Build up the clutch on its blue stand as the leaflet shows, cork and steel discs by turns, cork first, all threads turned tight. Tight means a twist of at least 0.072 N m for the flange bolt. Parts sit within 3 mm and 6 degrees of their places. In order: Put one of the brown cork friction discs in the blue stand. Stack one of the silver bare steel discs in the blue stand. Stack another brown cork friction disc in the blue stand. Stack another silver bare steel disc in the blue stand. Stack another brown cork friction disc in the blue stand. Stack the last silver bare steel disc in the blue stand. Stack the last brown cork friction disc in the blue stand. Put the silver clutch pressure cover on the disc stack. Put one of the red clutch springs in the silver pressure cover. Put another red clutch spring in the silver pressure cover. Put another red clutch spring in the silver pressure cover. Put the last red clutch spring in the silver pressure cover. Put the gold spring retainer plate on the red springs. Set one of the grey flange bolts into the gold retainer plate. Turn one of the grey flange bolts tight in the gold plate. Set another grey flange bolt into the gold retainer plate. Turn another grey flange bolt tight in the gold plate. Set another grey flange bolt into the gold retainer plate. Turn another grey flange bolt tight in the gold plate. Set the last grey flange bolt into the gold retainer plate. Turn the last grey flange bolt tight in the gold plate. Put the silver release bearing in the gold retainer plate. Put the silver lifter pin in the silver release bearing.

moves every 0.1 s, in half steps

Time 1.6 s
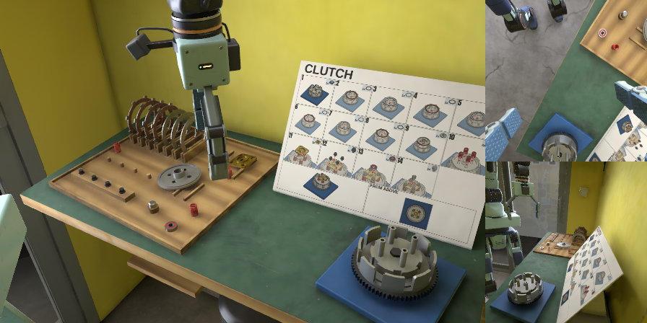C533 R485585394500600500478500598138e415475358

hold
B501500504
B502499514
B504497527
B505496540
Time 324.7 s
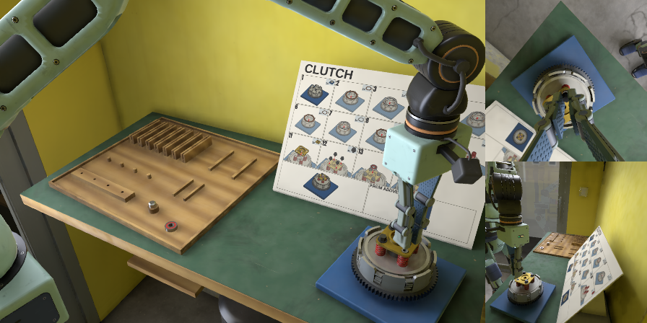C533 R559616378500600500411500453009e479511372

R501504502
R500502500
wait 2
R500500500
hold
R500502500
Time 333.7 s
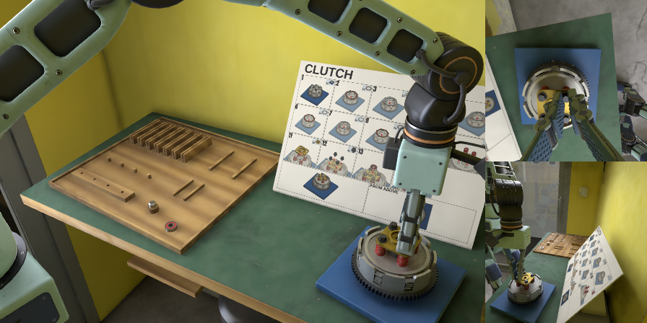C533 R559619378500600500450500414009e481512367

R499500502500604500500
R499500502500606500500
R499498502500606500500
R499498502500606500500
R499498502500608500500
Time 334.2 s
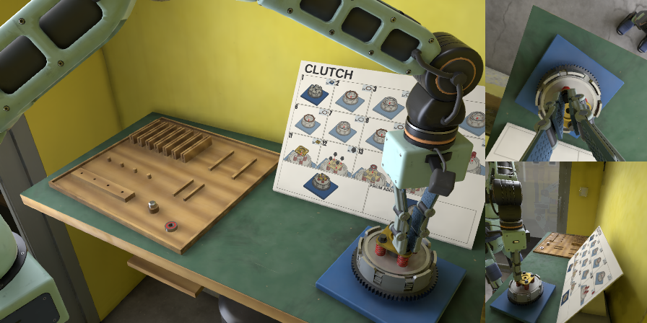C533 R559619378500600500400500496009e479513374

R499498502500608500500
R499498502500606500500e495510532
R501498502500608500500
R501498502498608499500
R502498501498606499500
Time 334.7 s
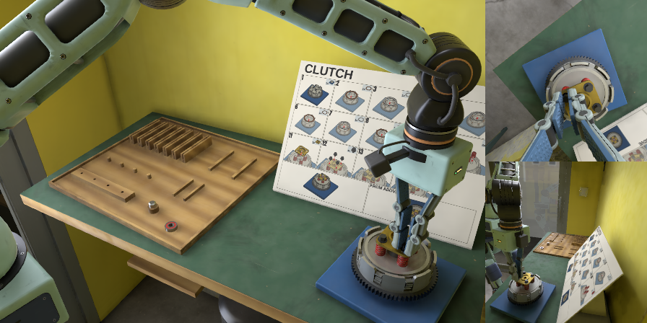C533 R559619378500600500445500584009e478516382

R502498501500606500500
R502498501500608500500
R502498501500608500500
R502498501499608498500e495514530
R502498501499608498500
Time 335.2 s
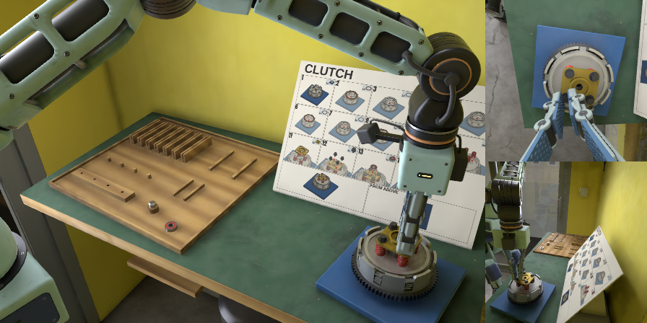C533 R559619379499600500542500591009e477520388

R502498501500606500500
R500498500500608500500
R500498500498608499500
R500498500498608499500e497520524
R500498500500606500500
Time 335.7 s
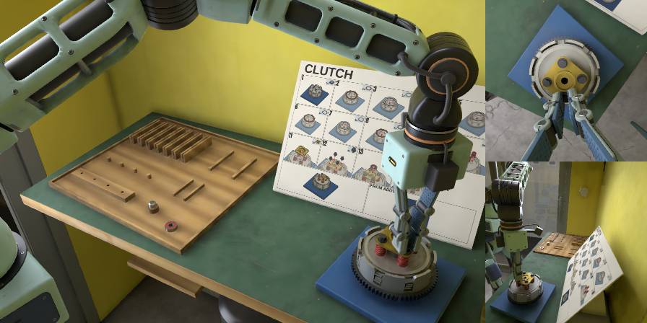C533 R559619379499600500599501512009e477524394

R500498500500606500500
R500498500498608499500
R500498500498608499500e494520521
R500498500498600499500
R500498500500562500500
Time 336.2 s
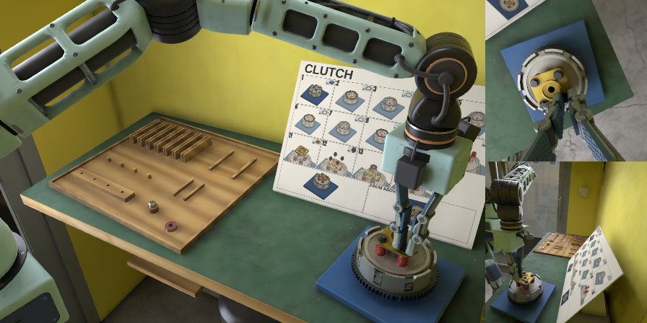C533 R559619379499600500564501423009e477529398

hold
hold
R498498499498500499500
hold
hold
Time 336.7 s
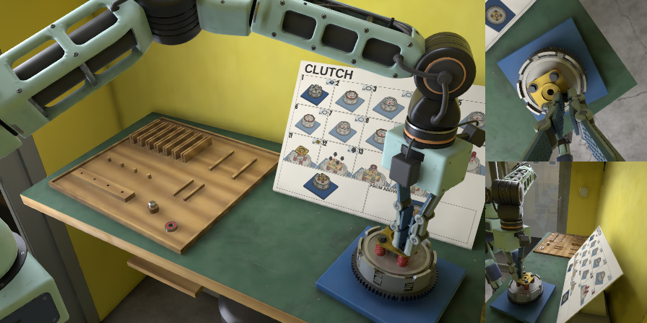C533 R559619379500600500557500418009e476530399

R500498500500500500509
hold
R498498499
hold
R500500500500492500500
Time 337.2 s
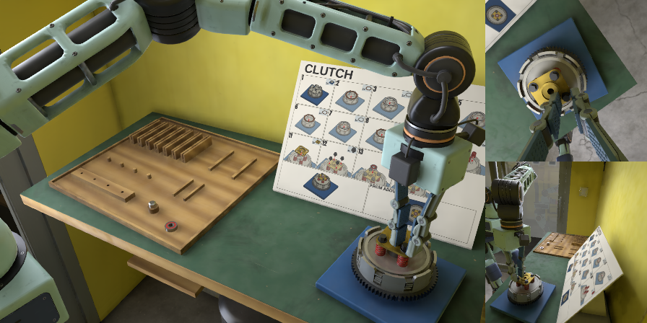C533 R559619379500600500557500418018e476529399

R500500500500454500500
R500500500500416500500
R500500500500398500500e504486487
R500500500500396500500
R500500500500394500500
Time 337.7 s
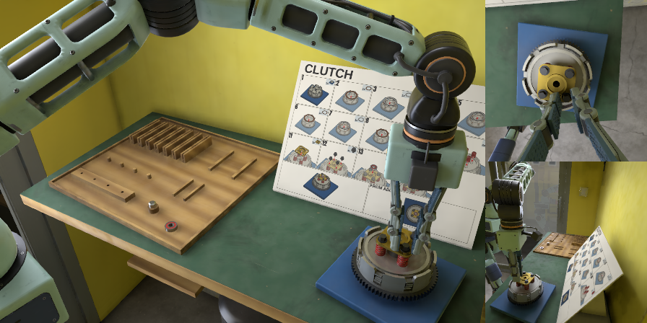C533 R559619379500600500597500476018e476526396

R501500498500394500500
R500500500499394502500e503488482
R500500500499392502500
R500500500502396501500
R500500500502396501500
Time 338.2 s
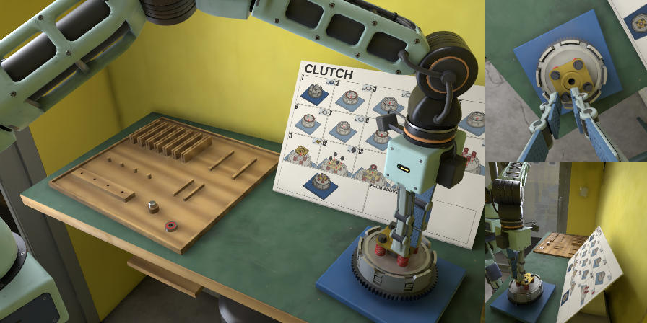C533 R559619379500600500572500570018e477521390

R500500500500394500500e503488484
R500498500500394500500
R500500500500394500500
R501500498500394500500
R500500500500396500500
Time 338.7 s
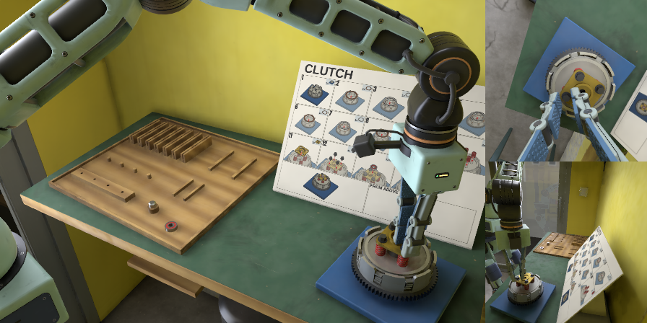C533 R559619379500600500479500598018e478517384

R500500500500394500500
R500500500500392500500e504492480
R500500500500394500500
R499500502500394500500
R500500500500394500500
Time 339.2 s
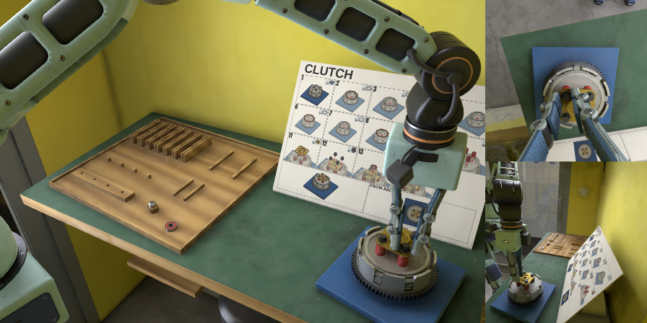C533 R559619379500600500406500535018e479514378

R501500498500394500500
R500500500500394500500
R500500500500396500500e504496478
R500500500499396502500
R500500500500394500500
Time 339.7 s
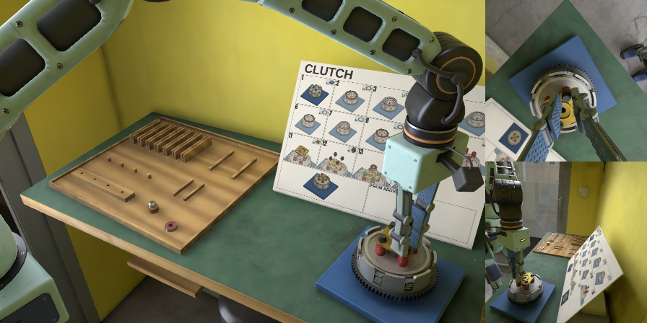C533 R559619379500600500420500440018e480513371

R500500500500400500500
R500500500500440500500
R499500502502480501500
R500500500
R500500500500500500500
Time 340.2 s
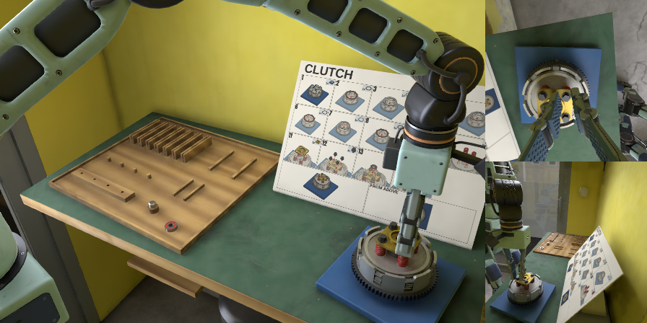C533 R559619379500600501457500410018e480512366

R500500500500500500488
hold
hold
hold
R500500500500508500500
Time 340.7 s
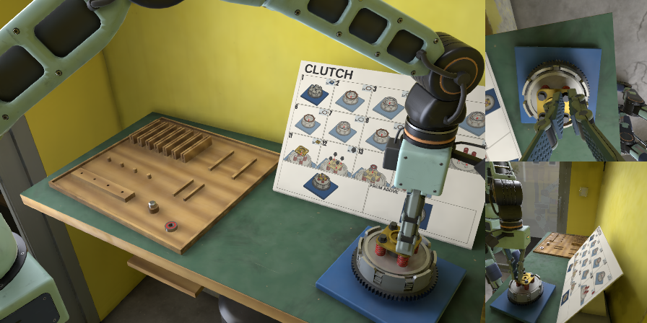C533 R559619379500600501457500410009e481512366

R500500500500546500500
R500500500498584499500
R500500500498604499500e494504534
R500500500500606500500
R500500500500606500500
